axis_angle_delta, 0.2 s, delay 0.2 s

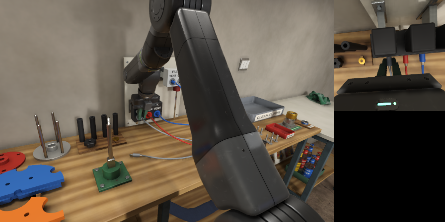R 730 -40 991, 31 3 -95, 8 -100 0, 13. Camera -16 212 1360, 82 -42 -39, -43 -90 7

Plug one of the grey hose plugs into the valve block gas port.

position: 1.7 0.2 0.0; rotation: 0.01 -1.00 0.03 1.5; gripper: 0.0
